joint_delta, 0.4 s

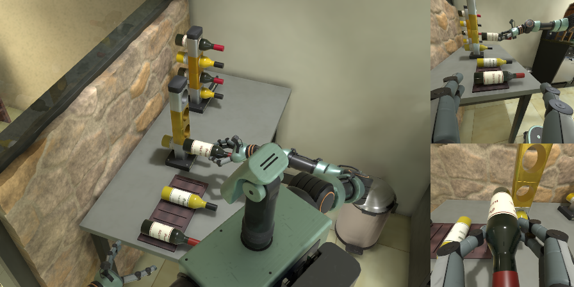R joints -12 56 103 88 -20 48, 576 -383 168, 86 37 -37, 42 -90 9, 42, tips 0 -29 144, 12 33 146, -12 27 146. L joints -4 19 101 96 -77 10, 443 106 134, 19 -96 -19, -98 -20 1, 126, tips 0 75 145, 12 -74 147, -12 -74 147. Torso joints 690. Base. Camera -246 413 1327, 51 -50 -70, -70 -72 0

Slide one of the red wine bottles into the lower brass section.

R531493454555485420485t500532486i500472492m500473491 L499501500501500499500 B500500500
